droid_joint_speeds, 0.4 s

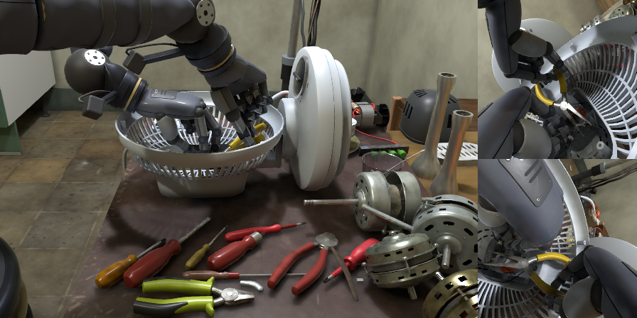R joints 85 10 -94 58 81 -47 -35, 705 6 101, 40 -25 -88, 24 96 -16, 1, tips 16 36 124, 16 59 126, 6 45 63, -11 43 56, -22 42 51. L joints 91 18 -123 97 -161 68 -67, 627 51 50, 39 5 -92, -92 1 -39, 0, tips 14 -40 123, 23 -48 125, 6 -57 125, -10 -41 60, -22 -40 54. Torso joints 351. Camera 666 -646 396, 3 89 -45, 100 -2 2

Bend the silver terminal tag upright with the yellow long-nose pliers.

[0.00, -0.01, 0.01, 0.00, -0.01, 0.04, -0.09, 1.00, 0.000, 0.000, 0.000, 0.000, 0.000, 0.000, 0.000, 0.000, 0.000, 0.000, 0.000, 0.000, 0.000, 0.000, 0.000, 0.00, 0.00, 0.00, 0.00, 0.00, 0.00, 0.00, 1.00, 0.000, 0.000, 0.000, 0.000, 0.000, 0.000, 0.000, 0.000, 0.000, 0.000, 0.000, 0.000, 0.000, 0.000, 0.000, 0.000]
